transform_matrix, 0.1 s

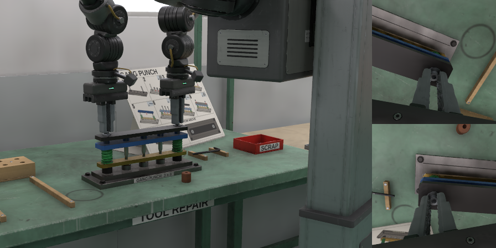R 424 -121 1008, 0 0 -100, 0 100 0, 12. L 495 98 1009, -1 0 -100, 18 98 0, 12. Base. Camera -500 1135 1293, 57 -80 -19, -81 -58 1
right matrix: -1.000 0.001 0.000 0.424 0.001 1.000 0.000 -0.121 0.000 0.000 -1.000 1.008; gripper: 0.012
left matrix: -0.984 0.175 -0.007 0.495 0.175 0.984 0.000 0.098 0.007 -0.001 -1.000 1.009; gripper: 0.012
base: 0.000 0.000 0.000

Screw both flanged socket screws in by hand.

right matrix: -0.838 0.546 -0.008 0.423 0.546 0.838 -0.003 -0.122 0.005 -0.007 -1.000 1.007; gripper: 0.000
left matrix: -0.730 0.683 -0.003 0.495 0.683 0.730 -0.004 0.097 0.000 -0.005 -1.000 1.008; gripper: 0.000
